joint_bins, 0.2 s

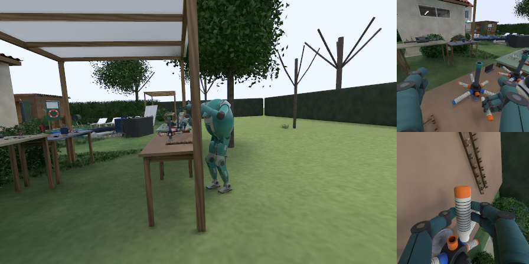R joints 23 32 -18 127 34 -77 10, 464 -122 896, 59 42 -69, 56 40 73, 19, tips 0 -18 145, 12 19 145, -12 18 146. L joints 56 51 -27 117 -109 40 -87, 521 19 1161, 51 -84 -20, -86 -51 -5, 126, tips 0 75 145, 12 -74 147, -12 -74 147. Torso joints 481. Base. Camera 1516 2106 1172, -50 -86 -13, -86 51 -4

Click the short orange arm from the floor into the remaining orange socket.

128 128 128 127 128 128 128 10 128 128 128 128 128 128 128 128 128 128 128 128 127 128 128 128 255 128 128 128 128 128 128 128 128 128 128 137 127 128
